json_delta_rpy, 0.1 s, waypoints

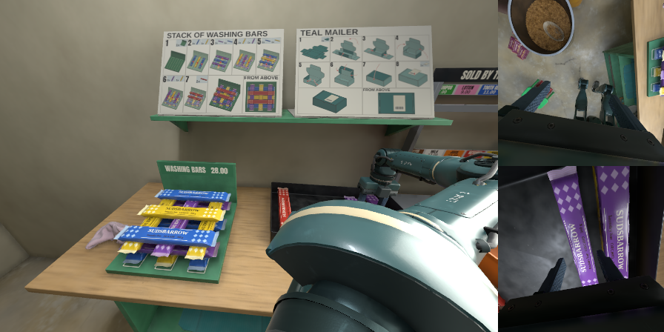R -8 -760 80, 0 -1 -100, -89 -46 1, 59. L 423 228 361, 0 0 -100, 0 -100 0, 110. Base. Head -55 26. Camera 82 -75 506, 52 -74 -44, -82 -57 0

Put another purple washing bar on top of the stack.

{"right": {"position": {"x": -0.9, "y": -0.5, "z": -14.8}, "rotation": {"roll": -0.1, "pitch": 0.1, "yaw": 0.4}}, "left": {"position": {"x": 0.0, "y": 0.1, "z": 0.0}}, "base": {"forward": -0.2, "left": 0.4, "turn_left": 0.0}, "head": {"pan": 0.5, "tilt": 0.0}}
